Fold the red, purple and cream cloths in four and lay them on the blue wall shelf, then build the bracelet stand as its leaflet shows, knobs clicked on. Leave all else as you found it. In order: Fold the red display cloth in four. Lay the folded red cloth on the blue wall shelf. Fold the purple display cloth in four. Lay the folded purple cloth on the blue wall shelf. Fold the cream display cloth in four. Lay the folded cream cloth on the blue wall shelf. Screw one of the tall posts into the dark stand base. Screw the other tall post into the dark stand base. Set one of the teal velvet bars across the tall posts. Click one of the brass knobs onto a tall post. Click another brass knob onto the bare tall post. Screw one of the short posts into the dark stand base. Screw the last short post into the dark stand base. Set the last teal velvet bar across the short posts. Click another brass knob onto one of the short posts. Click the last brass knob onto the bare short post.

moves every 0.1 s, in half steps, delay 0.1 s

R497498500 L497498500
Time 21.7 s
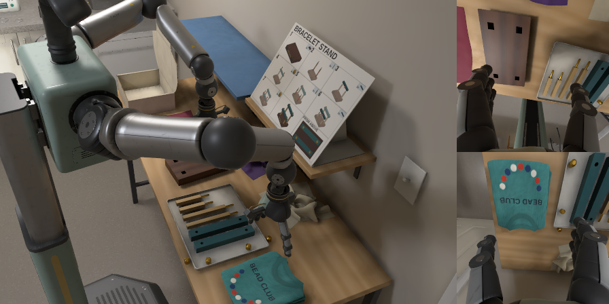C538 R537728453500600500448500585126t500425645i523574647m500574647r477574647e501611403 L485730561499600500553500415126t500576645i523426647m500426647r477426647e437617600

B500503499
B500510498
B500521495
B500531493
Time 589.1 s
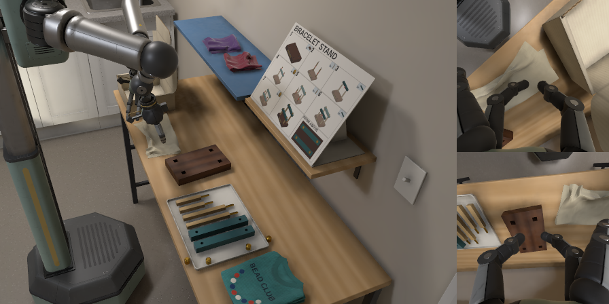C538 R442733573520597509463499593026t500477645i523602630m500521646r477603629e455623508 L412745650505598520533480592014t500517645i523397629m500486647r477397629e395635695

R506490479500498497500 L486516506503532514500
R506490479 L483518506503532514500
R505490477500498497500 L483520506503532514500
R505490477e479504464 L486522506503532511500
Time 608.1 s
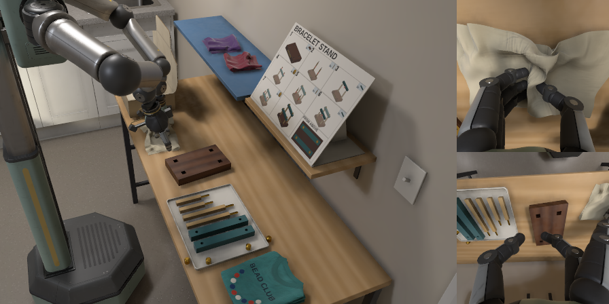C538 R450725551523597510460500592026t500477645i523602630m500521646r477603629e437619478 L431772635500600500473500596012t500515644i523484646m500485646r477485646e390660682

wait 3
Lt500499500i500501500m500501500r500502500
Lt500495498i500503499m500503499r500504499
Lt500490496i500506498m500506498r500506498
hold
L496500502r500504499
Lt500496499i500503500m500503500r500503500
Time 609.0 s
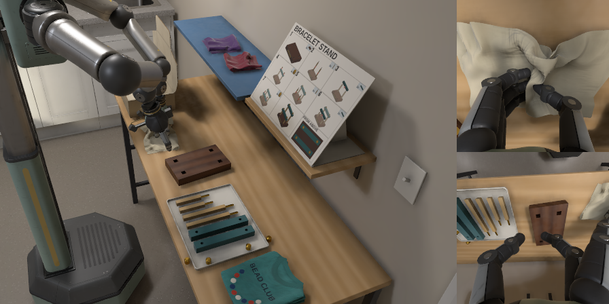C538 R450725551523597510460500592026t500477645i523602630m500521646r477603629e437619478 L431772635500600500473500596002t500508641i523488645m500489645r477489644e390660682

Lt500496499
Li500502500m500504499r500502500
L496498502t500495499i500503500m500505499r500502500
Lt500495498r500502500
L499498501r500502500
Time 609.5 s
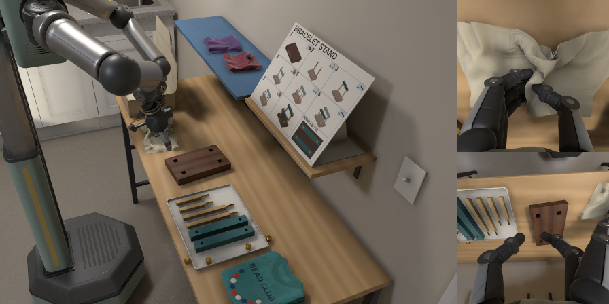C538 R450725551523597510460500592026t500477645i523602630m500521646r477603629e437619478 L431772635500600500473500596000t500507642i523491645m500489645r477492644e390660682

Lt500494498i500502500m500506499r500503500
Li500502499
Lm500507498
Lt500493497i500502499r500502499
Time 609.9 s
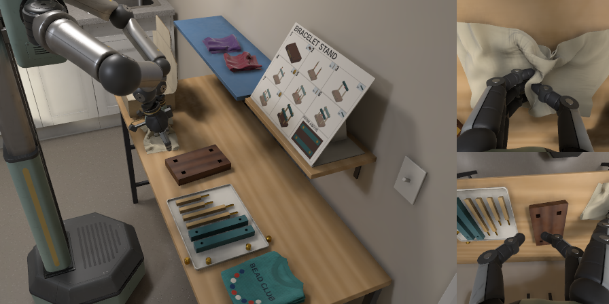C538 R450725551523597510460500592026t500477645i523602630m500521646r477603629e437619478 L431772635500600500473500596000t500506642i523494645m500489646r477494645e390660683

Lm500508498
hold
Li500501500
hold
Lm500508497
L497498500i500501500r500502500
L497494500
L499488501
L499482501i500501500
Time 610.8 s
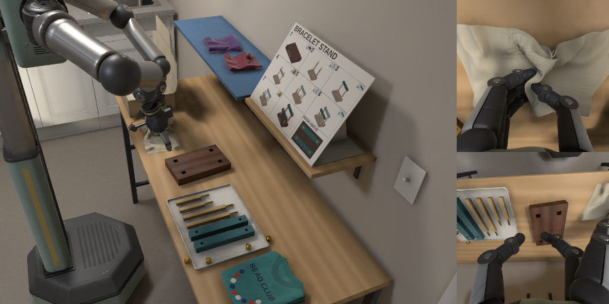C538 R450725551523597510460500592026t500477645i523602630m500521646r477603629e437619478 L431771635500600500473500596000t500506642i523495644m500489647r477496645e390660683

L499478501
L497476500
L496476502
L496476502t500493497
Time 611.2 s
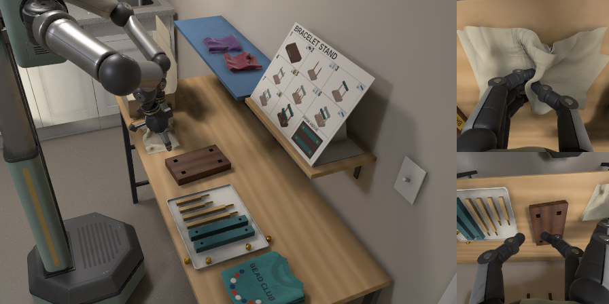C538 R450725551523597510460500592026t500477645i523602630m500521646r477603629e437619478 L431767635500600500473500596000t500506642i523496644m500489647r477497645e391658684

L499476501
L499478501
L499480501m500509497
L497486500i500501500
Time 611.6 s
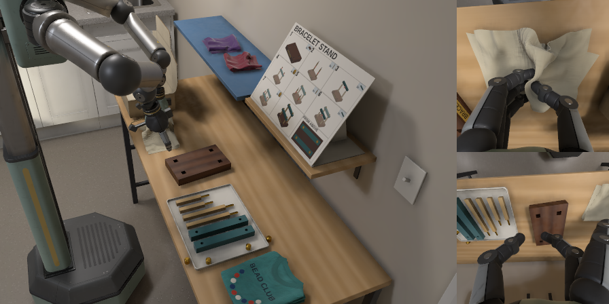C538 R450725551523597510460500592026t500477645i523602630m500521646r477603629e437619478 L431762635500600500473500596000t500506642i523496644m500489647r477497645e391656686

L497492500t500493497
L497496500
L497496500t500492497
hold
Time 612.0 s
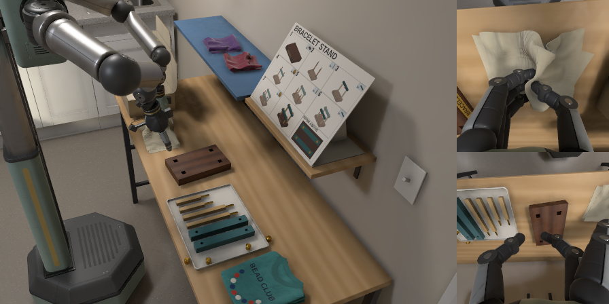C538 R450725551523597510460500592026t500477645i523602630m500521646r477603629e437619478 L431761635500600500473500596000t500506643i523496644m500489647r477497645e391655687

Lr500502500
Li500501499r500502499
Lt500492496m500510496
hold
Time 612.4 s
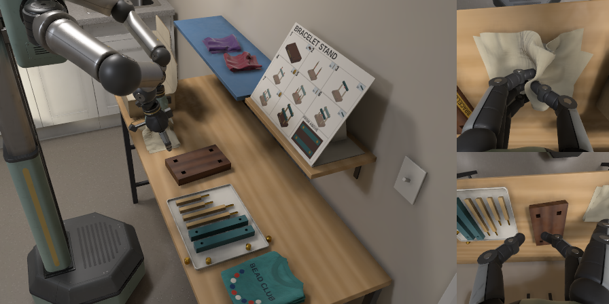C538 R450725551523597510460500592026t500477645i523602630m500521646r477603629e437619478 L431760635500600500473500596000t500505643i523497644m500488647r477498644e391655687

Li500501500
Li500494502r500495501
hold
Lr500495501
Li500495501r500495501
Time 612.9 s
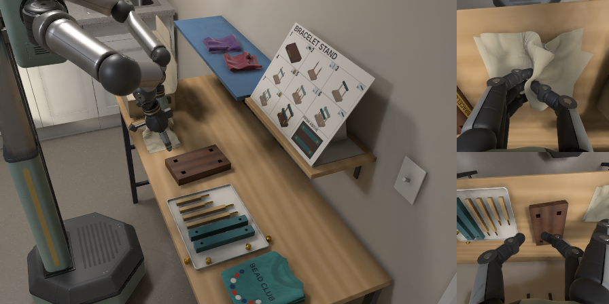C538 R450725551523597510460500592026t500477645i523602630m500521646r477603629e437619478 L431760635500600500473500596000t500505643i523492645m500488647r477494645e391655687

Li500495501r500495501
Li500495501r500494501
Lr500495501
hold
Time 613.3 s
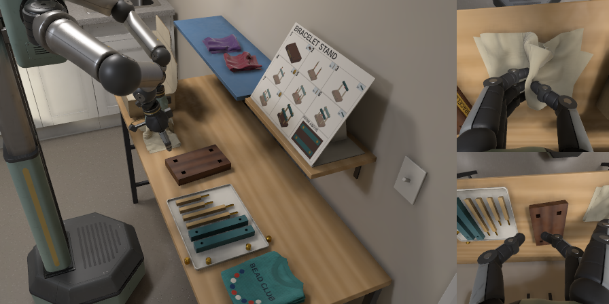C538 R450725551523597510460500592026t500477645i523602630m500521646r477603629e437619478 L431760635500600500473500596000t500505643i523487646m500488647r477488646e391655687

hold
Li500499500
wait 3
L497494500
L497488500
L499484501
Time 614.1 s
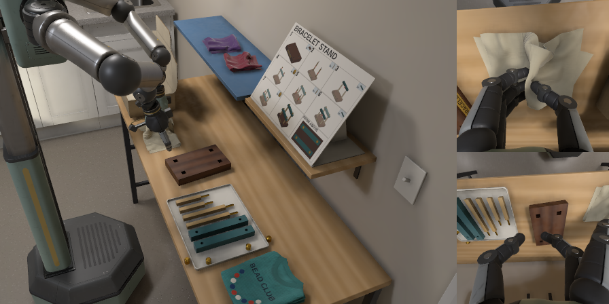C538 R450725551523597510460500592026t500477645i523602630m500521646r477603629e437619478 L431760635500600500473500596000t500505643i523486647m500488647r477486646e391655687

L497478503
L497474503
L499474501
L497474500
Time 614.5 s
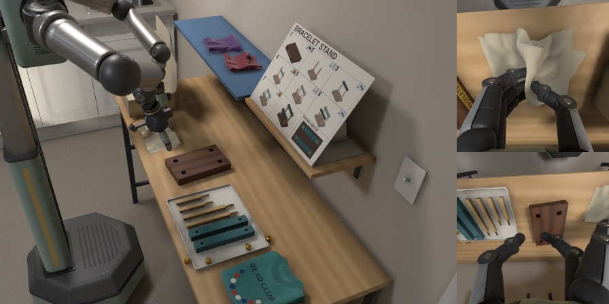C538 R450725551523597510460500592026t500477645i523602630m500521646r477603629e437619478 L431756635500600500473500596000t500505643i523486647m500488647r477486646e391653688

L496478502
L497482500
L499488501
L499492501
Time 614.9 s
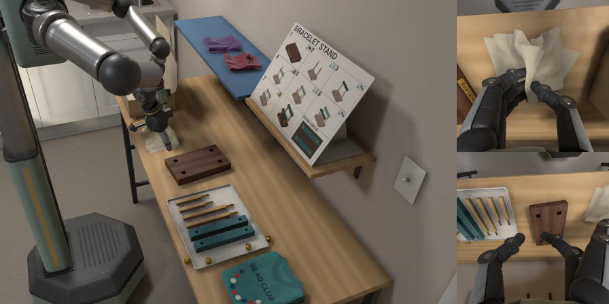C538 R450725551523597510460500592026t500477645i523602630m500521646r477603629e437619478 L431751635500600500473500596000t500505643i523486647m500488647r477486646e392651690

L497494500
hold
hold
hold
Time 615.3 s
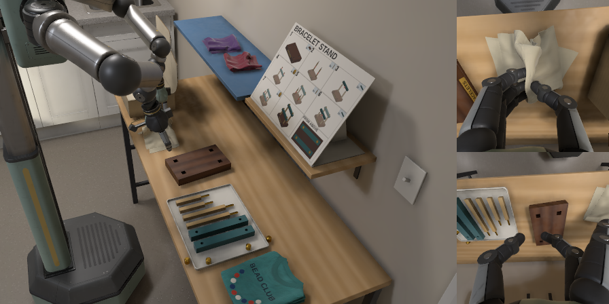C538 R450725551523597510460500592026t500477645i523602630m500521646r477603629e437619478 L431750635500600500473500596000t500505643i523486647m500488647r477486646e392651690

hold
hold
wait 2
L497502503
L497504503
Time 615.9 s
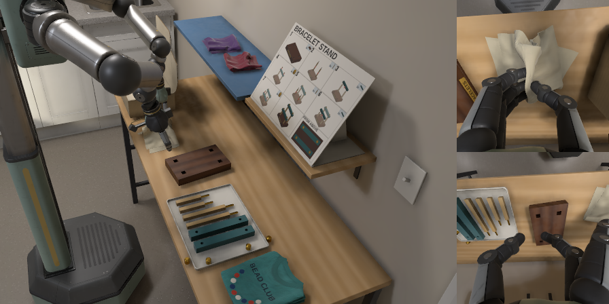C538 R450725551523597510460500592026t500477645i523602630m500521646r477603629e437619478 L431750635500600500473500596000t500505643i523486647m500488647r477486646e392651690

L496506504
L496510507
L496516510
L496518510
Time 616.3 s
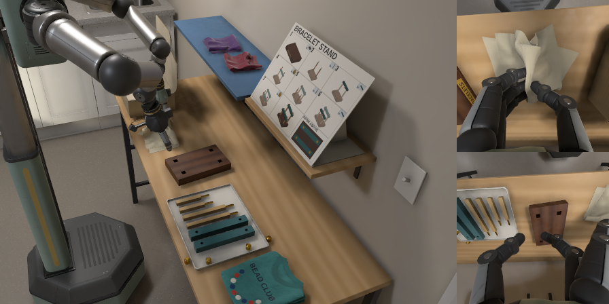C538 R450725551523597510460500592026t500477645i523602630m500521646r477603629e437619478 L431753636500600500473500596000t500505643i523486647m500488647r477486646e391652690

L496520510
L496522510e499502499
L495522511
L496520510
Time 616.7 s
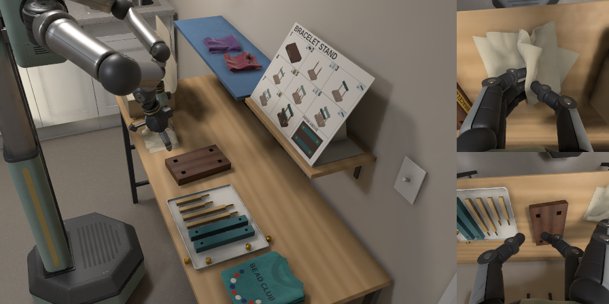C538 R450725551523597510460500592026t500477645i523602630m500521646r477603629e437619478 L431757638500600500473500596000t500505643i523486647m500488647r477486646e390653690

L495522509
L496522510
L496520510
L497520509
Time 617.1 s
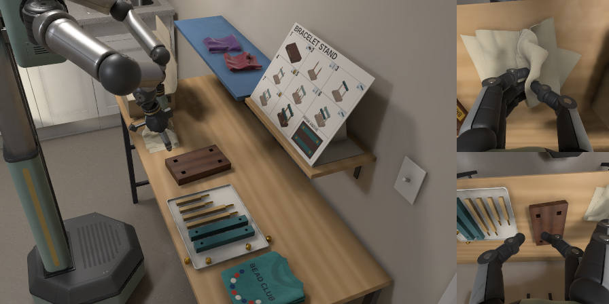C538 R450725551523597510460500592026t500477645i523602630m500521646r477603629e437619478 L430762640500600500473500596000t500505643i523486647m500488647r477486646e389655690

L496518507
L496514504
L497508503
L497504503
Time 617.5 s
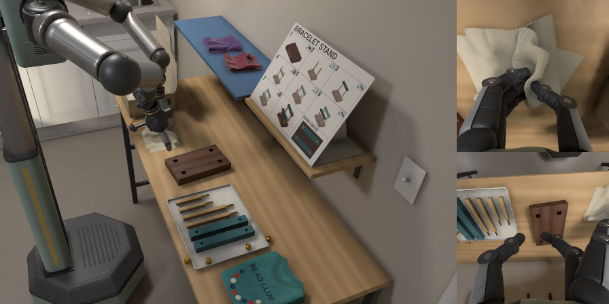C538 R450725551523597510460500592026t500477645i523602630m500521646r477603629e437619478 L430766641500600500473500596000t500505643i523486647m500488647r477486646e388656689

hold
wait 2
Lt500512502i500501500m500498499
Lt500518502i500497500m500493499r500497500
Lt500524502i500494500m500488499r500493500
